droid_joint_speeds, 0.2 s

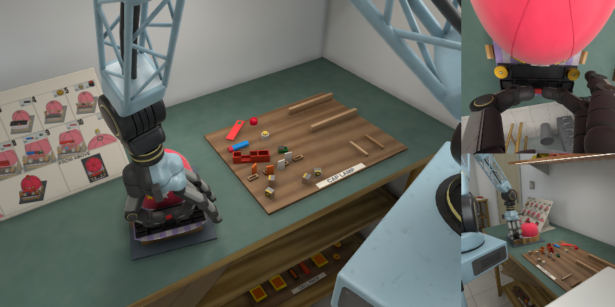R joints -56 39 -35 121 38 33 114, 542 244 71, -2 -4 -100, -50 -87 4, 11, tips 0 -18 157, 30 97 175, 0 16 159, -30 95 176. Torso joints 553. Camera 77 481 656, 56 -52 -64, -71 -70 -6

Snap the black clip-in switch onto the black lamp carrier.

[0.03, 0.04, 0.04, -0.01, 0.03, -0.03, -0.02, 1.00, 0.000, 0.000, 0.000, 0.000, 0.000, 0.000, 0.000, 0.000, 0.000, 0.000, 0.000, 0.000, -0.002]
